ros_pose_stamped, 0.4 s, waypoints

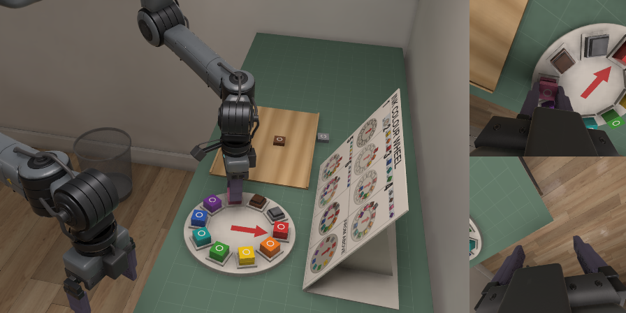R 349 -258 957, 0 0 -100, 0 -100 0, 94. L 325 178 848, 0 0 -100, 64 -77 0, 31. Base. Camera 790 -589 1641, -41 68 -61, 85 53 2
right_pose: {position: {x: 0.3491, y: -0.2585, z: 0.9570}, orientation: {x: -1.000, y: 0.000, z: 0.000, w: 0.000}}
right_gripper: {position: 0.0940}
left_pose: {position: {x: 0.3251, y: 0.1778, z: 0.8478}, orientation: {x: -0.940, y: -0.342, z: 0.000, w: 0.001}}
left_gripper: {position: 0.0312}
base: {forward: 0.0000, left: 0.0000, turn_left: 0.000}

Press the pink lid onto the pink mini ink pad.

right_pose: {position: {x: 0.3493, y: -0.2582, z: 0.9566}, orientation: {x: -1.000, y: 0.000, z: 0.000, w: 0.000}}
left_pose: {position: {x: 0.3247, y: 0.1787, z: 0.8375}, orientation: {x: -0.943, y: -0.334, z: -0.001, w: 0.000}}
left_gripper: {position: 0.0203}
base: {forward: 0.0000, left: -0.0001, turn_left: 0.000}
